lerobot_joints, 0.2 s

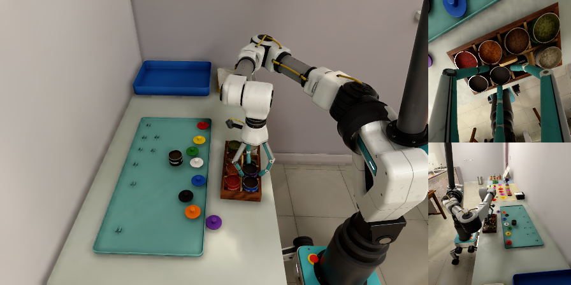R joints 110 57 -87 133 -82 94 42, 378 -159 51, -2 -1 -100, -82 -57 2, 57, tips 0 -34 199, 31 18 199, -30 18 200. Torso joints 169. Base. Camera 482 488 753, 2 -74 -67, -100 -3 0
{"j1.pos": 109.8, "j2.pos": 56.5, "j3.pos": -87.1, "j4.pos": 133.2, "j5.pos": -82.2, "j6.pos": 94.3, "j7.pos": 42.3, "grip.pos": 33, "thumb_x.pos": 0.0, "thumb_y.pos": -34.3, "thumb_z.pos": 198.7, "index_x.pos": 31.0, "index_y.pos": 17.5, "index_z.pos": 199.1, "middle_x.pos": -30.0, "middle_y.pos": 17.9, "middle_z.pos": 199.6, "t1.pos": 169.1, "forward.pos": 0.0, "left.pos": 0.0, "turn_left.pos": 0.0}

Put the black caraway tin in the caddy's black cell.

{"j1.pos": 110.1, "j2.pos": 56.5, "j3.pos": -86.8, "j4.pos": 133.2, "j5.pos": -81.8, "j6.pos": 94.5, "j7.pos": 42.3, "grip.pos": 33, "thumb_x.pos": 0.0, "thumb_y.pos": -35.8, "thumb_z.pos": 199.7, "index_x.pos": 30.6, "index_y.pos": 17.5, "index_z.pos": 199.1, "middle_x.pos": -31.0, "middle_y.pos": 18.3, "middle_z.pos": 199.6, "t1.pos": 169.1, "forward.pos": 0.0, "left.pos": -0.1, "turn_left.pos": 0.0}
